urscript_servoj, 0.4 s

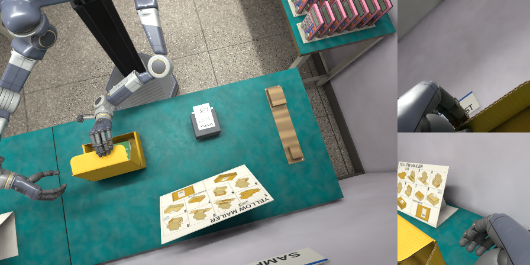R joints 63 70 -50 52 102 -83 -16, 567 -406 1006, 0 67 -74, 98 14 12, 45, tips 15 17 125, 21 77 125, 4 77 125, -12 78 122, -27 80 110. L joints -21 63 -97 60 -55 -85 115, 552 -220 1020, 96 -23 -13, -13 3 -99, 0, tips 15 -40 124, 20 -52 125, 4 -53 124, -13 -53 122, -27 -55 109. Torso joints 540. Base. Camera 813 63 1937, -17 9 -98, 46 89 0
servoj([1.1026, 1.2175, -0.8653, 0.9100, 1.7850, -1.4417, -0.2877]) # right
rq_move(134) # right
set_thumb([0.015, 0.017, 0.125]) # right
set_index([0.021, 0.077, 0.125]) # right
set_middle([0.004, 0.077, 0.125]) # right
set_ring([-0.012, 0.078, 0.122]) # right
set_little([-0.027, 0.080, 0.110]) # right
servoj([-0.3593, 1.0994, -1.6968, 1.0450, -0.9549, -1.4804, 2.0148]) # left
rq_move(255) # left
set_thumb([0.015, -0.040, 0.124]) # left
set_index([0.020, -0.052, 0.125]) # left
set_middle([0.004, -0.053, 0.124]) # left
set_ring([-0.013, -0.053, 0.122]) # left
set_little([-0.027, -0.055, 0.109]) # left
set_torso([0.540])
set_base([0.000, 0.000, 0.0000])

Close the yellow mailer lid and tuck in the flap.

servoj([1.1002, 1.2191, -0.8650, 0.9042, 1.7858, -1.4423, -0.2900]) # right
set_thumb([0.015, 0.017, 0.124]) # right
set_index([0.021, 0.078, 0.125]) # right
servoj([-0.4872, 1.0447, -1.7164, 0.7304, -1.0512, -1.5180, 2.2320]) # left
set_thumb([0.019, -0.066, 0.112]) # left
set_index([0.020, -0.039, 0.119]) # left
set_middle([0.005, -0.047, 0.122]) # left
set_ring([-0.012, -0.048, 0.120]) # left
set_little([-0.027, -0.055, 0.108]) # left
set_base([0.000, 0.000, -0.0001])
